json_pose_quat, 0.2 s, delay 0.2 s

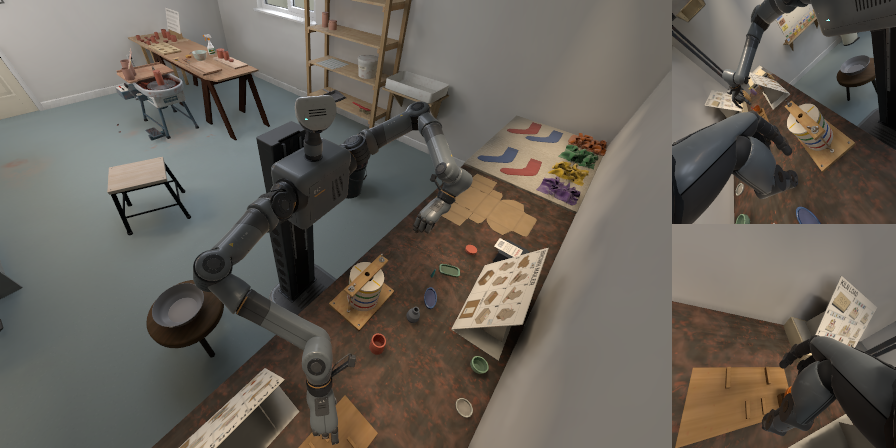R 580 -518 938, 1 2 -100, 73 -69 -1, 46, tips 17 4 124, 27 88 125, 6 44 74, -13 41 66. L 468 155 1086, 1 0 -100, 16 99 0, 11, tips 17 -27 123, 25 -66 125, 6 -44 75, -13 -40 66. Base. Camera 659 -635 1859, -42 55 -72, 77 64 4
{"right": {"position": [0.580, -0.518, 0.938], "rotation": [0.008, -0.919, -0.395, -0.008], "gripper": 0.046, "thumb": [0.017, 0.004, 0.124], "index": [0.027, 0.088, 0.125], "middle": [0.006, 0.044, 0.074], "ring": [-0.013, 0.041, 0.066]}, "left": {"position": [0.468, 0.155, 1.086], "rotation": [0.003, 0.079, 0.997, -0.002], "gripper": 0.011, "thumb": [0.017, -0.027, 0.123], "index": [0.025, -0.066, 0.125], "middle": [0.006, -0.044, 0.075], "ring": [-0.013, -0.040, 0.066]}, "base": [0.000, 0.000, 0.000]}

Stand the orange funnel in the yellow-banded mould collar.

{"right": {"position": [0.579, -0.574, 0.925], "rotation": [0.003, -0.993, -0.116, -0.007], "gripper": 0.048, "thumb": [0.017, 0.003, 0.124], "index": [0.027, 0.090, 0.125], "middle": [0.006, 0.044, 0.075]}, "left": {"position": [0.500, 0.203, 1.111], "rotation": [0.003, -0.146, 0.989, -0.002], "middle": [0.006, -0.044, 0.074]}}
